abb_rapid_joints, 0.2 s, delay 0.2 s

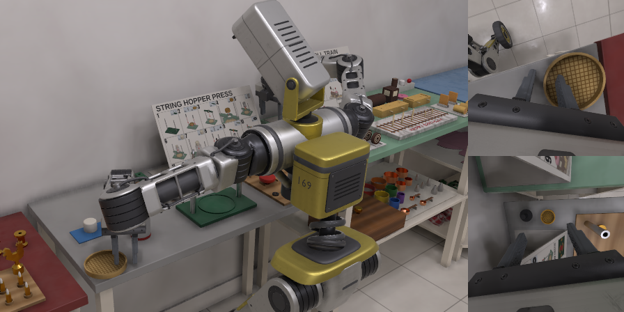R joints 113 47 -116 79 -85 86 108, 532 -351 169, 7 -19 -98, -98 -18 -4, 72. L joints 102 99 -123 126 76 -90 0, 226 426 19, -23 13 -97, 50 87 0, 36. Torso joints 325. Base. Camera -841 935 854, 71 -57 -42, -62 -79 3
T_ROB_R: MoveAbsJ [112.8,47.1,-115.9,78.8,-84.7,85.9,108.1], vmax, fine, tool0;
T_ROB_R: g_MoveTo 72.4;
T_ROB_L: MoveAbsJ [102.4,99.0,-123.0,126.1,76.0,-89.6,-0.5], vmax, fine, tool0;
T_ROB_L: g_MoveTo 36.0;
Set_torso [325.2];
Set_base [0.0,0.0,0.0];

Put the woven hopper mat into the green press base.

T_ROB_R: MoveAbsJ [102.6,45.6,-116.5,68.5,-78.8,78.8,136.7], vmax, fine, tool0;
T_ROB_L: MoveAbsJ [102.3,99.0,-123.1,126.0,75.9,-89.5,-0.5], vmax, fine, tool0;
Set_base [-0.2,0.0,0.0];
